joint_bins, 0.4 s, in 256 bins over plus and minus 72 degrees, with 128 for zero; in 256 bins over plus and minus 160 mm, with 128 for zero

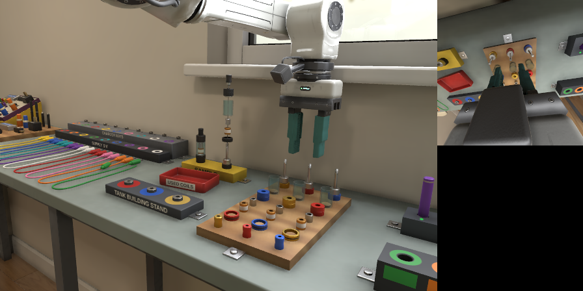R joints -60 61 82 69 -60 -87 -11, 840 190 103, -1 0 -100, 7 -100 0, 36. Torso joints 505. Base. Camera 277 -80 246, 74 63 -23, 65 -76 2

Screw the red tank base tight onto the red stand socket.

132 127 127 122 129 130 130 97 128 128 128 128
